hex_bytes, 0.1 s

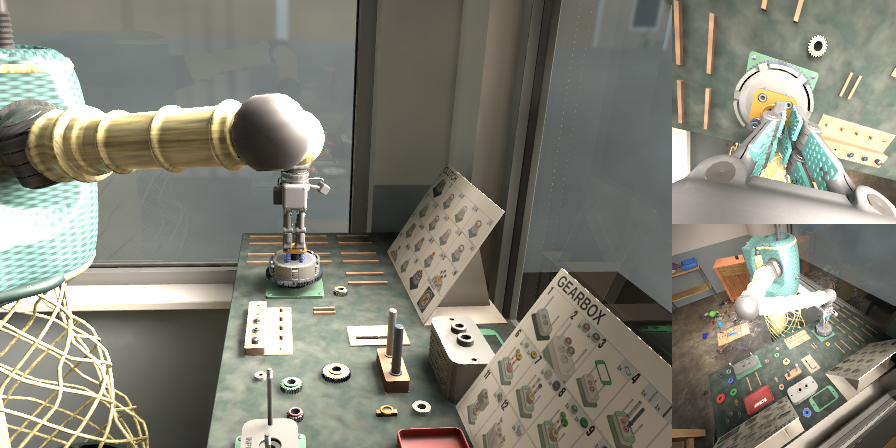R -86 511 1320, -1 100 -1, 9 -1 -100, 8. Base. Camera 640, 1 33 94, 100 -3 0

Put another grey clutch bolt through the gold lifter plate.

8027FF808800800800FFB800800800
